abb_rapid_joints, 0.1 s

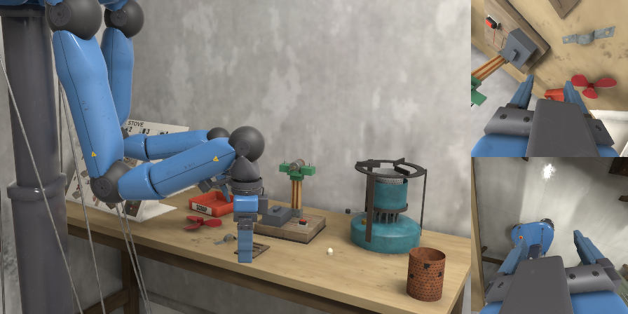R joints 12 5 110 0 -115 -12, 445 -293 210, 0 0 -100, 0 -100 0, 94. L joints -2 -14 112 -24 -84 -81, 408 296 141, 26 40 -88, -95 -6 -31, 62. Torso joints 845. Base. Camera 464 -1361 666, -4 97 -24, 100 4 0
T_ROB_R: MoveAbsJ [12.0,5.0,110.3,0.0,-115.2,-12.0], vmax, fine, tool0;
T_ROB_R: g_MoveTo 94.0;
T_ROB_L: MoveAbsJ [-2.0,-13.6,111.9,-24.4,-83.5,-81.0], vmax, fine, tool0;
T_ROB_L: g_MoveTo 61.9;
Set_torso [845.0];
Set_base [0.0,0.0,0.0];

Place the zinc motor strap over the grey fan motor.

T_ROB_L: MoveAbsJ [3.4,-16.0,112.4,-10.6,-84.7,-76.0], vmax, fine, tool0;
